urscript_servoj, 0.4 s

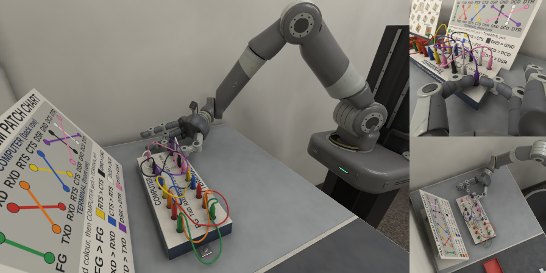R joints 15 38 -19 111 77 94 -85, 701 -82 874, 74 64 -22, 66 -75 3, 9, tips 0 -19 159, 30 104 172, 0 13 160, -30 103 172. Torso joints 571. Base. Camera 766 480 1213, -26 -85 -46, -96 29 1
servoj([0.2568, 0.6686, -0.3372, 1.9317, 1.3360, 1.6487, -1.4787])
rq_move(240)
set_thumb([0.000, -0.019, 0.159])
set_index([0.030, 0.104, 0.172])
set_middle([0.000, 0.013, 0.160])
set_ring([-0.030, 0.103, 0.172])
set_torso([0.571])
set_base([0.000, 0.000, 0.0000])

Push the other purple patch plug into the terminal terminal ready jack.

servoj([0.2507, 0.5818, -0.3699, 1.9718, 1.2843, 1.6234, -1.4259])
rq_move(220)
set_thumb([0.000, -0.025, 0.158])
set_index([0.030, 0.123, 0.159])
set_middle([0.000, 0.022, 0.160])
set_ring([-0.030, 0.123, 0.158])
set_base([0.000, 0.000, 0.0002])
